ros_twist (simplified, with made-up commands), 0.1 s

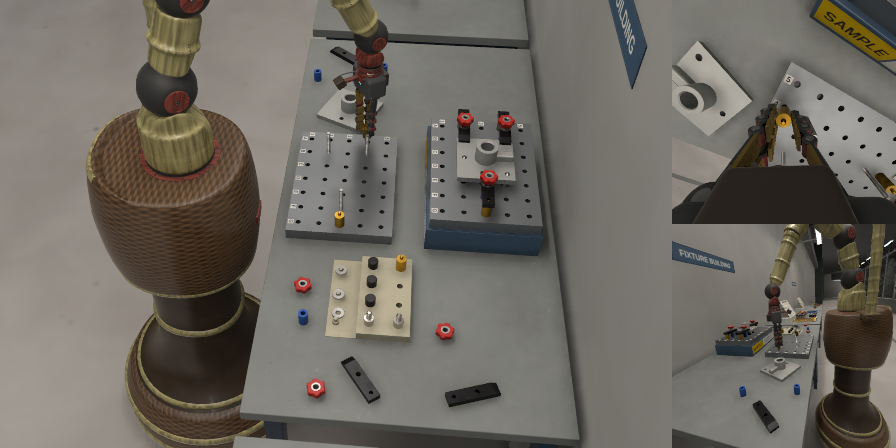R 453 270 86, 0 0 -100, 49 -87 0, 22. Base. Camera 494 -1280 1427, -5 67 -74, 100 8 0

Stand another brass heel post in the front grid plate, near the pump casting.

twist: {linear: {x: 0.005, y: 0.001, z: -0.037}, angular: {x: 0.00, y: 0.00, z: 0.00}}
gripper: {position: 0.013}
cmd_vel: {linear: {x: 0.000, y: 0.000}, angular: {z: 0.00}}
